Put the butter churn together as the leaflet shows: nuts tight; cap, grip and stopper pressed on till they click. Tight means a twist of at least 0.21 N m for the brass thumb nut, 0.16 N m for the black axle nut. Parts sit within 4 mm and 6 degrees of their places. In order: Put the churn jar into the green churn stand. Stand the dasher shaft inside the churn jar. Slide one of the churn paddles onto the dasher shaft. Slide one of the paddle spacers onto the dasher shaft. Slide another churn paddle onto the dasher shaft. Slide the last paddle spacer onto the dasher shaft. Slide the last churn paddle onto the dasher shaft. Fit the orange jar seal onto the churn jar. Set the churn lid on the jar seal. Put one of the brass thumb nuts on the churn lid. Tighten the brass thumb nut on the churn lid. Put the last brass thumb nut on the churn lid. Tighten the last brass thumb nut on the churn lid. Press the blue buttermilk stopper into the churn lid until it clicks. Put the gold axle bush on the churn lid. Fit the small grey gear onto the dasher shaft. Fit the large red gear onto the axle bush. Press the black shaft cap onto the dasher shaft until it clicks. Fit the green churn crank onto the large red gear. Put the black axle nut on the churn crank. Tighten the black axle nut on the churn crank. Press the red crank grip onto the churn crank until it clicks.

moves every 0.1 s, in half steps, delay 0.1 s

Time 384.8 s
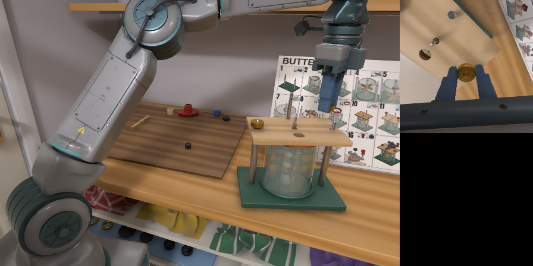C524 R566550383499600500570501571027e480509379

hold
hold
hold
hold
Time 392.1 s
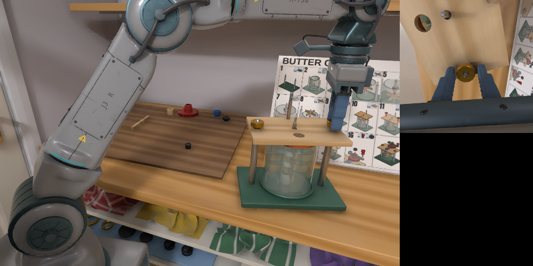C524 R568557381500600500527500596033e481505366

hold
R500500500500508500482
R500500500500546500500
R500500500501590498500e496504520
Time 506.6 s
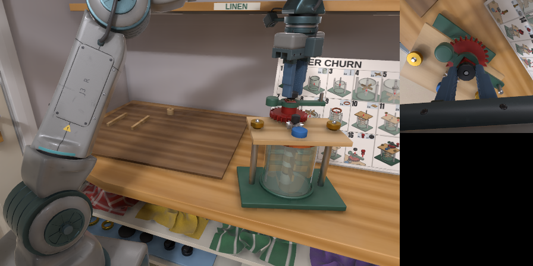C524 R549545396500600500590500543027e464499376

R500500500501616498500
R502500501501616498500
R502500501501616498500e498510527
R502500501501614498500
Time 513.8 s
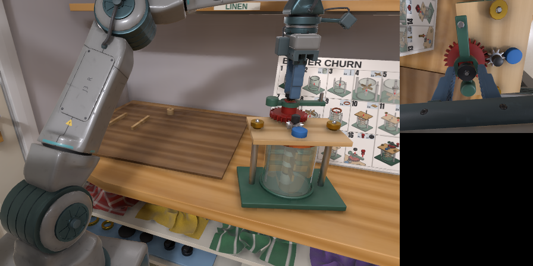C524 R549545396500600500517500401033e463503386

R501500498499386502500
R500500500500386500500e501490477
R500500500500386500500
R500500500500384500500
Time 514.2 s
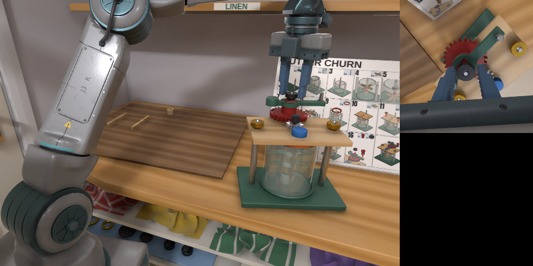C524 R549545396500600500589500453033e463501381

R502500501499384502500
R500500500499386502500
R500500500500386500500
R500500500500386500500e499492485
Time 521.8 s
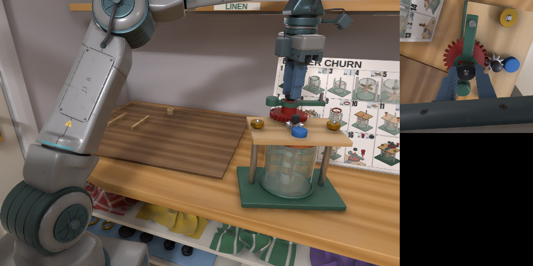C524 R549545396500600500486500401026e463504388

R502498501501614498500
R502498501501614498500e504522533
R502498501501616498500
R500498500501616498500
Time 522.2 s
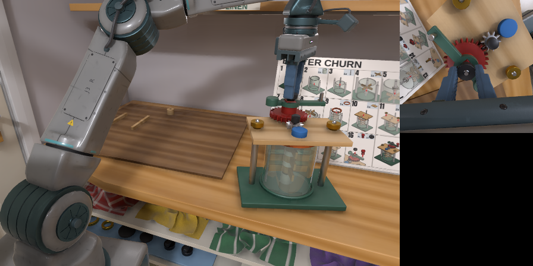C524 R549545396500600500425500434026e464509394

R501498498500600500514
R501498498500526500507
R501498498500444500500e497490489
R501498498500398500500
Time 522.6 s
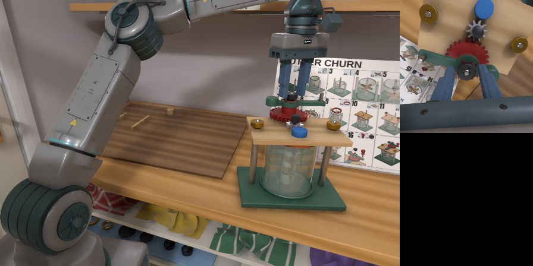C524 R549545396500600501413500452033e464509395

R500500500498388499500
R500500500500388500500e494480473
R498500499500388500500
R502500501499388502500
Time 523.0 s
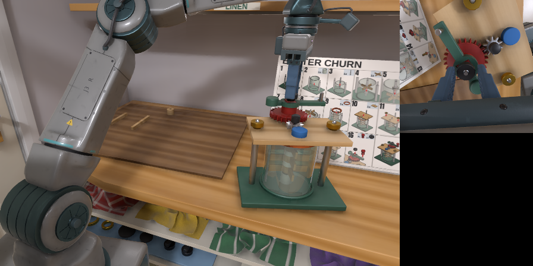C524 R549545396500600500473500404033e463505389

R500500500499388502500
R500500500500388500500e500488475
R500500500500388500500
R500500500500388500500
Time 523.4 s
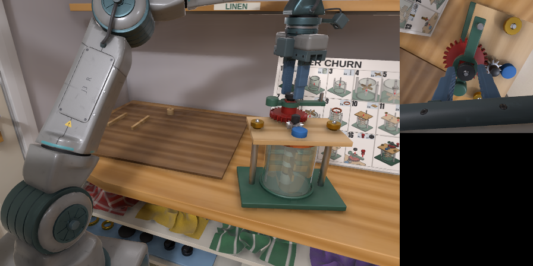C524 R549545396500600500551500414033e463502384

R501500498500402500484
R500500500500472500500
R499500502500552500500
R502500501500596500500e500512527
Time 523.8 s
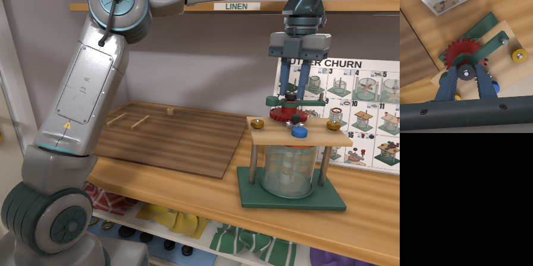C524 R549545396500600500569500428028e463501381

R500500500500598500500
R500500500498564499500
R500500500500526500500
hold
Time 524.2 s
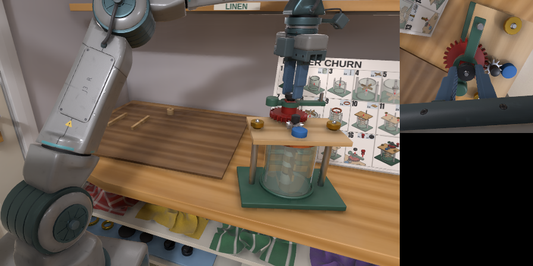C524 R549545396499600500530500405026e463503385

hold
R500500500500548500500
R500500500501594498500
R500500500499618497500e498518533
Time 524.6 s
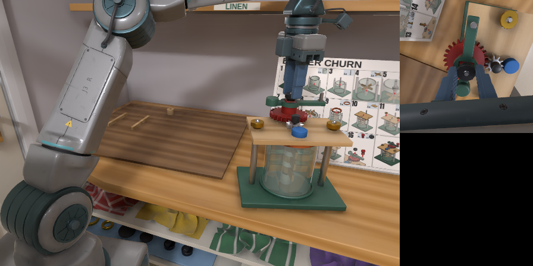C524 R549545396500600500489500401028e463504387

R498500499500612500500
R498500499500574500500
R500500500500530500508
hold
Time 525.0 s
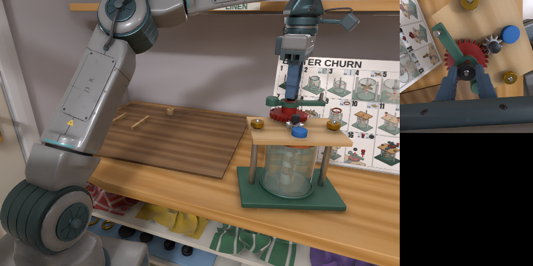C524 R549545396500600500449500414034e463506391

hold
hold
R498494499
R496472501500496500500
R485448506499490497507
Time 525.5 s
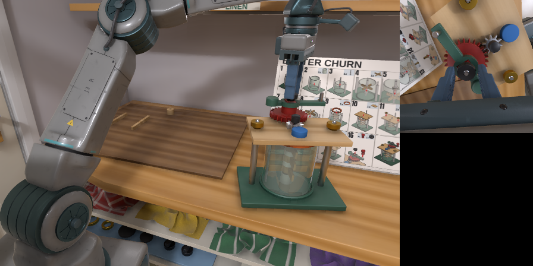C524 R549544396500600500449500414034e464506390

R457440522499478496500
R427450542497466495500e429470492
R410474557497460495500e408468493
R407498564497460495500e401470487
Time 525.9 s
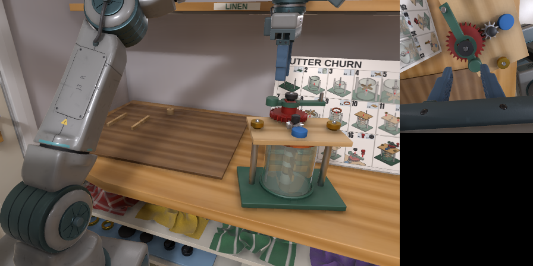C524 R538534401503600499465500406041e451501388

R409516567497460495500
R411526568498462493500
R412536568500462494500
R412540568500460494500
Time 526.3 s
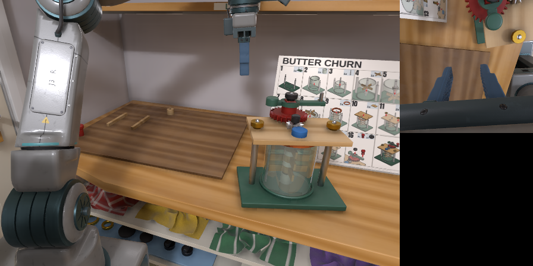C524 R520537415508600499492500400041e433495382

R413544566500460494500e443486462
R414546564500460494500e450490465
R411548561502460494500e457490463
R409548559502460494500
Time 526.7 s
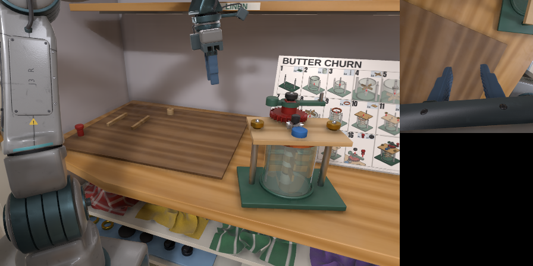C524 R501547429513599502521500402041e422493374

R408550556502460494500
R407550554504460495500
R404548549504460495500
R401546545503462497500
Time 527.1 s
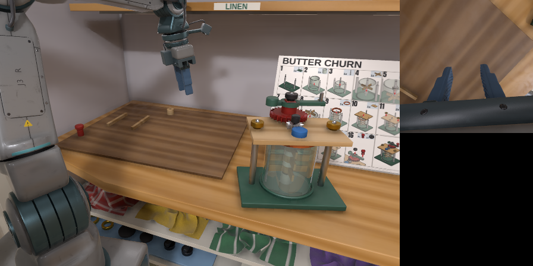C524 R480558441516598509551500414041e417491367

R400546543504462495500
R396544540506460496500e478498476
R395540533506460496500
R391538530505460497500
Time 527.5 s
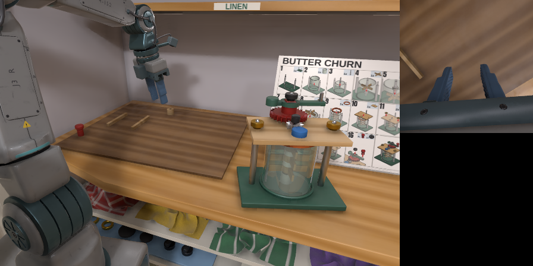C524 R461566448516597516570500429041e412491362

R389536525505460497500
R388534522505460497500
R385530517505460497500
R384528513507460498500
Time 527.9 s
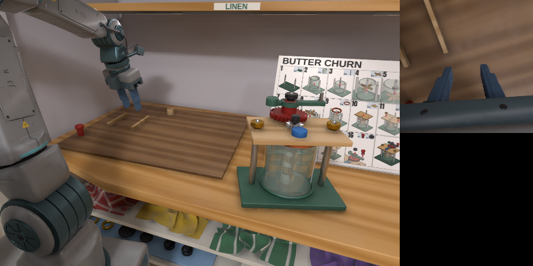C524 R438574453513596523587500451041e410490358

R382524506507462498500
R384520502507462498500
R386518501506462500500
R394516497506464500500
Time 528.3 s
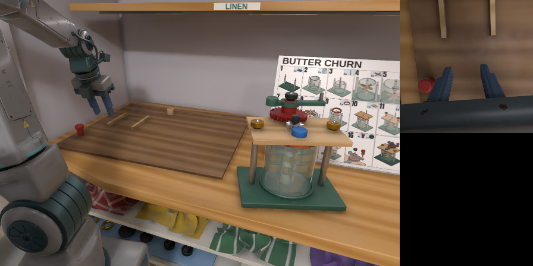C524 R411579454507595531598500480041e409490354

R415514495504472499500e487502494
R439510495502480501500e487502496
R469504498502490501500
hold
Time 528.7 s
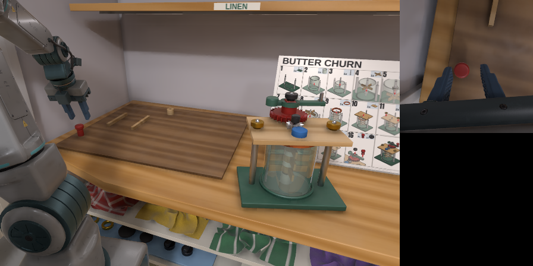C524 R398581453502594534600500495041e406491353

R500500500
hold
hold
hold
R500502500499492502500
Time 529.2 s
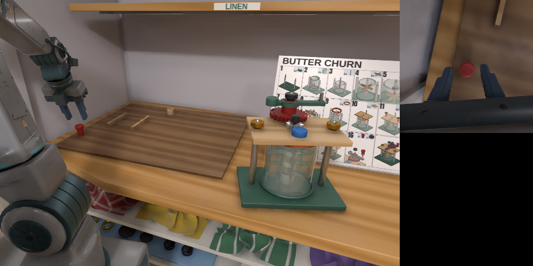C524 R398581453502594534600500495041e406491353

R500506500500482500500
R502508501500474500500
R500510500500472500500
R500510500499474502500
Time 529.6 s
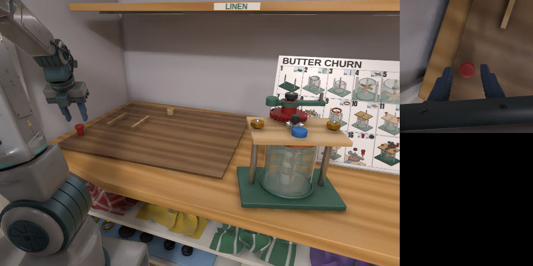C524 R397583453496594534599500511041e411490355

R500510500500478500500
R500518500500486500500
R500528500
R500530500500498500500
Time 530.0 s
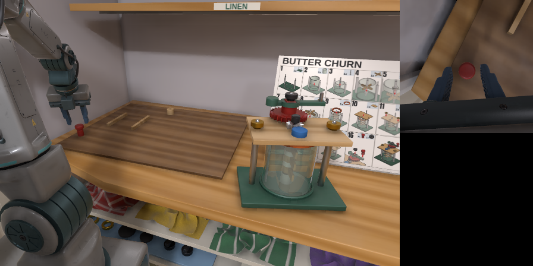C524 R397587453492594533598500522041e411490357

R500524500
hold
R500504500
R500500500
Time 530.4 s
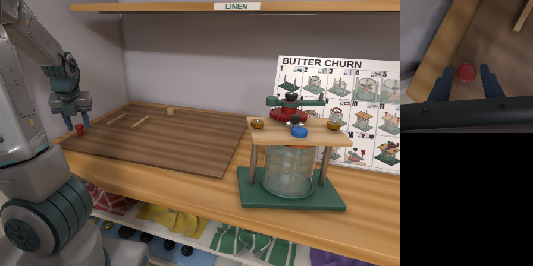C524 R397590453492594533597500522041e410490358

R500500500500500500460
hold
hold
hold
R500492500
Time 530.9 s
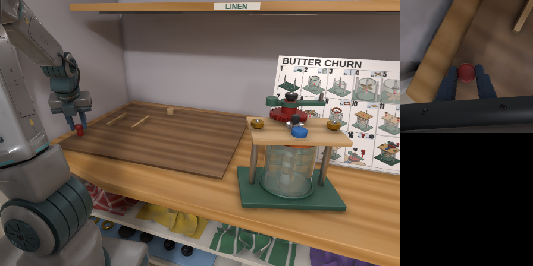C524 R397590453492594533597500522026e410490358

R500478500
R500468500
R502470501
R502478501
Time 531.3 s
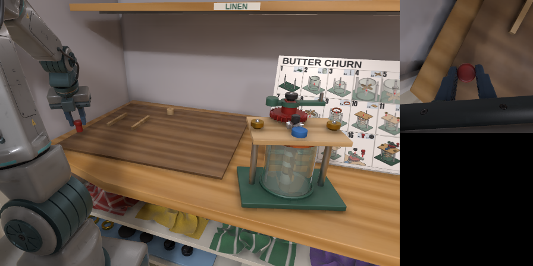C524 R397585453492594533597500522026e413489356

hold
hold
hold
R516488482500502500500
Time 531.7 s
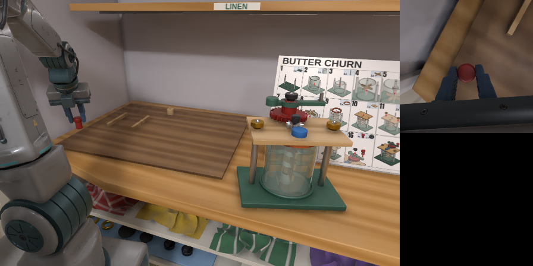C524 R398583453492594533597500522026e414489356

R535476463
R549472453499502502500
R552474456
R554470459500504500500
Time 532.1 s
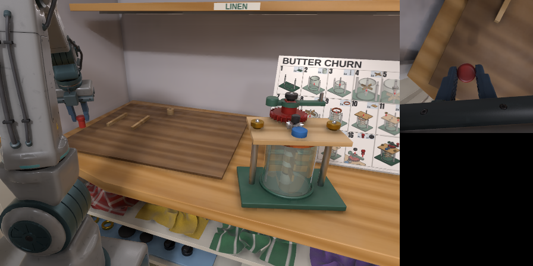C524 R407577444492594533598501521026e443488352

R566462452501506498500
R581458446
R593456448498504499500
R596456451498506499500e588540430
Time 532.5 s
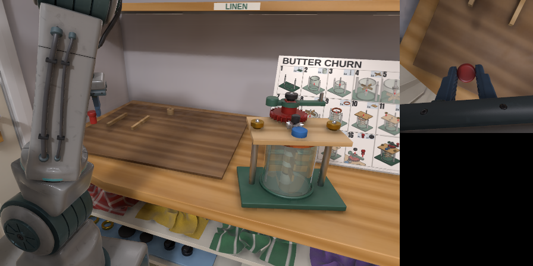C524 R424569434493594534598501517026e465494339

R595456455498506499500e577542433
R598456456498504499500e566544433
R601458462498504499500e553542435
R600460463498506499500e543540440
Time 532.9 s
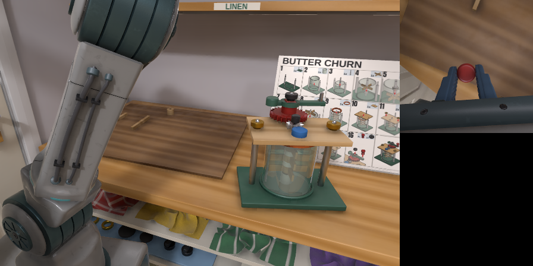C524 R445560425495594534599501514026e480503325

R602460466e534538446
R603458468498504499500e528534452
R605460469498504499500e524532459
R604462471498506499500e520528464
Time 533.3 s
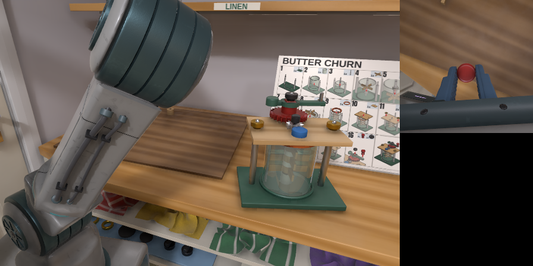C524 R463552419496594534599501511026e487511315

R606464472e516526471
R605464473500504500500e514522477
R607464476500504500500e513520485
R609464477499506497500e513516492
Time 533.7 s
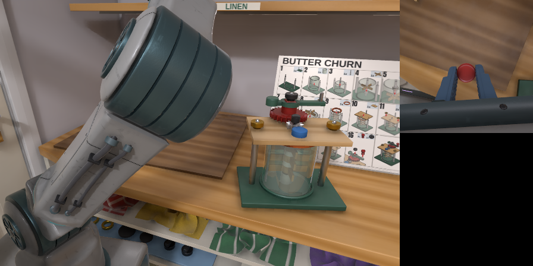C524 R485544414496594535600501507026e490516310

R609468477499506497500e513514498
R609470477e514510502
R609472477500504500500e514510509
R608472479498506499500e517508514
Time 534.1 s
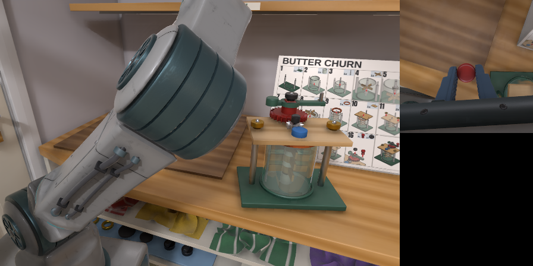C524 R508538409498594534600501504026e494519310

R608474479e518508521
R610478479500504500500e519508525
R612482478500504500500e522510530
R612484478499506497500e524510535
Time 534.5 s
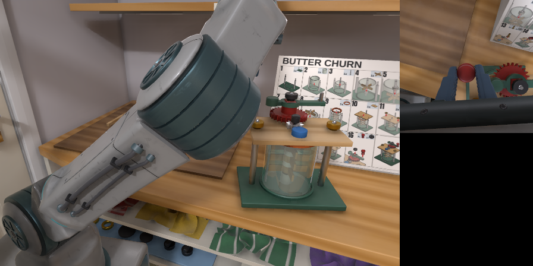C524 R533533403499594534600501500026e498521315

R612490478499506497500
R611496475
R607502476501504498500
R598508477501504498500
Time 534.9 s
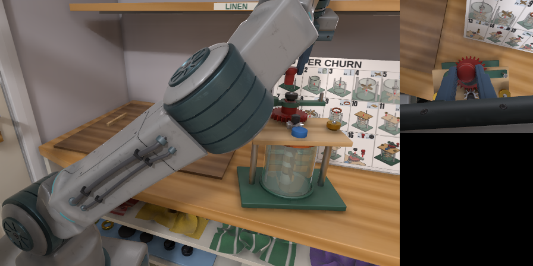C524 R556532398500594534600501497026e504524323

R578512481499504497500
R557510487
R530506493
R511502499
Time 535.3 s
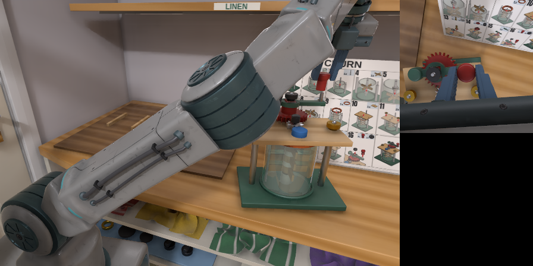C524 R566535396501594534600500495026e507527329

hold
hold
hold
hold
R497498497502500501500
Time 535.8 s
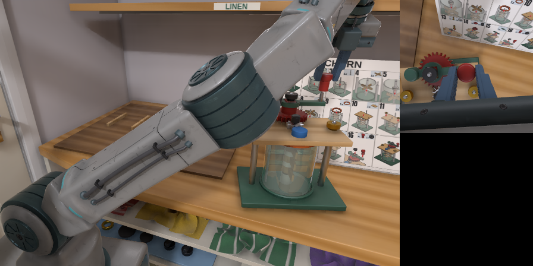C524 R566535396502594534600500495026e507527330

R494500494
R496504494
R499506497
R500506500
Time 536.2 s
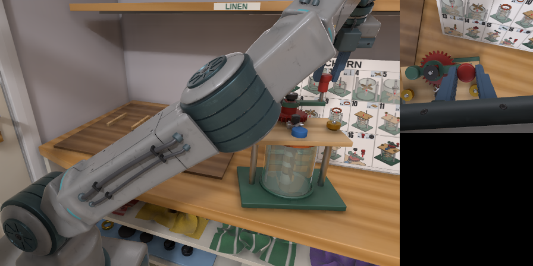C524 R565535395502594535600500495026e507527327

R499506497
R499506497
R500508500
hold
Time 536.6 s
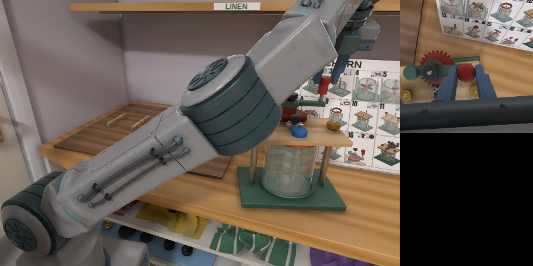C524 R565536394502594535600500495026e507527326

hold
hold
R501490504
R504482508
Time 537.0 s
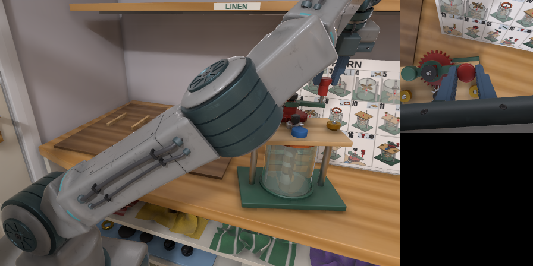C524 R565536395502594535600500495026e507527327

R504484508
hold
R500498500500502500500
R500500500
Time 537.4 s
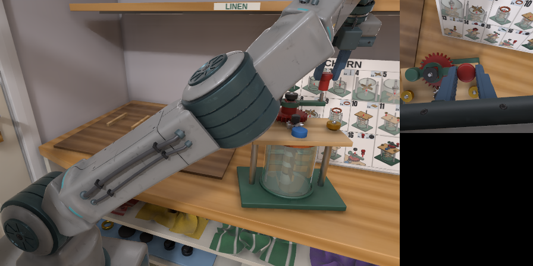C524 R566534396501594535600500495026e507526330

hold
hold
R497500495
R496502492500498500500
R496506494
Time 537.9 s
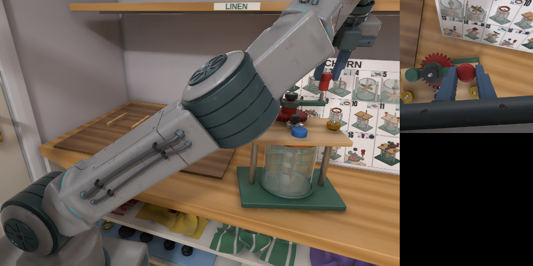C524 R566534395502594534600500495026e506526328

R498508499
R500506500
R501504498
R499508497
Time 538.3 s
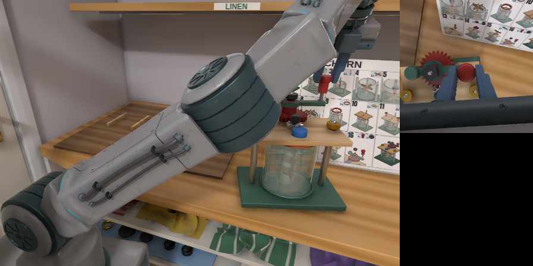C524 R565536395501594535600500495026e507527327

R500510500
R500506500
hold
hold
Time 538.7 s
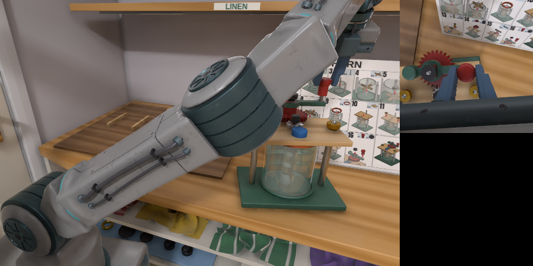C524 R565537395501594535600500495026e507528326

R500510500
R500522500
R503524499499500510500
R504518499499500521500
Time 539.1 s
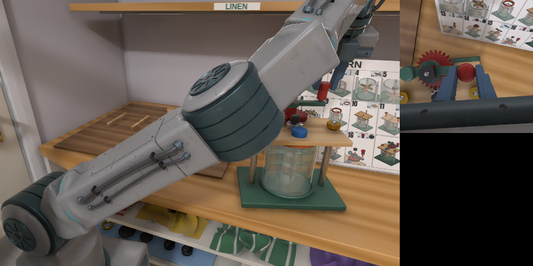C524 R565540394499594534600503495026e508529325

R506516502502500526500
R506516502502500526500
R503512499501500517500
R499512502499500508500
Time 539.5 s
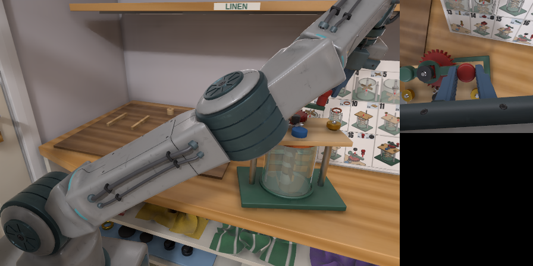C524 R567543395484592535598519496026e512533333

R498510499
R498510499
hold
hold
